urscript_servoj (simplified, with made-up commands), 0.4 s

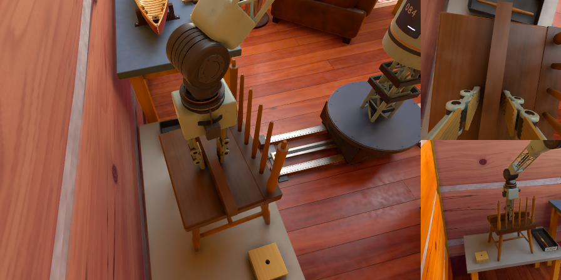R joints -21 68 63 0 50 104, 970 355 775, 0 0 -100, -99 -11 0, 45. Torso joints 156. Base. Camera 1014 728 1398, -7 -57 -82, -97 22 -6
servoj([-0.3607, 1.1876, 1.0922, 0.0017, 0.8646, 1.8237])
rq_move(190)
set_torso([0.156])
set_base([0.000, 0.000, 0.0000])

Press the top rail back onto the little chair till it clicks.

servoj([-0.3607, 1.1872, 1.0935, 0.0016, 0.8629, 1.8237])
rq_move(255)
set_base([0.000, 0.000, -0.0005])
